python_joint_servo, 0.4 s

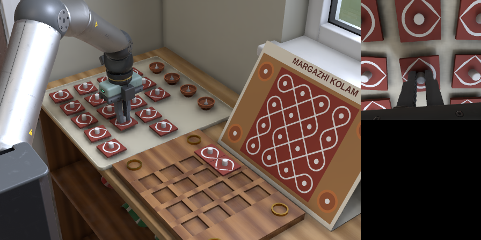R joints 48 44 -5 84 5 51 -58, 412 -471 37, 0 -1 -100, 6 -100 1, 12. Torso joints 458. Camera -678 102 851, 68 -48 -56, -58 -82 0
arm.servo_j([0.840, 0.776, -0.094, 1.465, 0.079, 0.898, -1.017])
arm.gripper.move(0.012)
torso.move(0.458)

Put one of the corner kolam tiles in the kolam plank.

arm.servo_j([0.945, 0.655, -0.104, 1.548, 0.074, 0.933, -1.123])
arm.gripper.move(0.000)
